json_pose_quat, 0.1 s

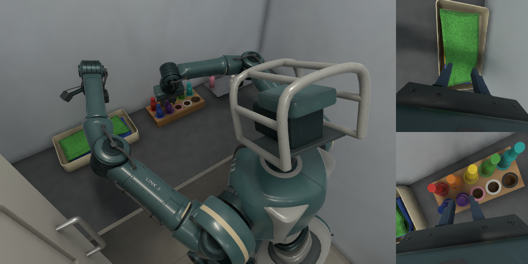R 568 -86 89, 34 -15 -93, -40 -92 0, 33. L 647 189 154, 23 14 -96, 91 -39 16, 44. Base. Camera -73 391 781, 47 -47 -75, -72 -69 -2
{"right": {"position": [0.568, -0.086, 0.089], "rotation": [0.038, 0.961, -0.201, 0.185], "gripper": 0.033}, "left": {"position": [0.647, 0.189, 0.154], "rotation": [0.005, 0.821, 0.553, 0.138], "gripper": 0.044}, "base": [0.000, 0.000, 0.000]}

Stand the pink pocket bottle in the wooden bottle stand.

{"right": {"position": [0.566, -0.086, 0.107]}}
